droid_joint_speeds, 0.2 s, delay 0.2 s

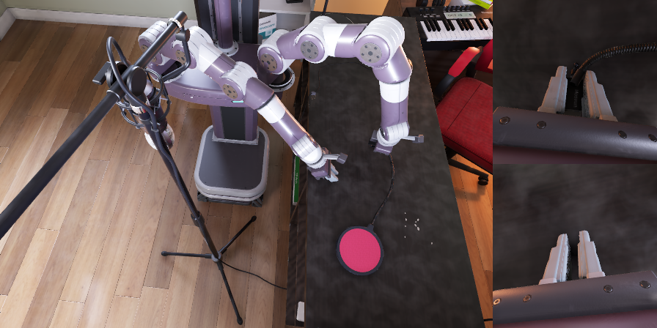R joints -62 70 23 34 40 24 121, 321 427 758, 3 60 -80, 100 -4 0, 15. L joints 59 48 5 102 -47 32 -124, 199 591 795, -32 22 -92, 90 -24 -37, 24. Torso joints 636. Camera 807 174 1730, -46 -6 -89, -11 99 -1

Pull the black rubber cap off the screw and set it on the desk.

[0.00, -0.07, -0.02, 0.07, -0.06, 0.04, 0.07, 0.62, -0.01, -0.05, 0.01, 0.04, -0.03, -0.02, 0.05, 0.47, -0.001]
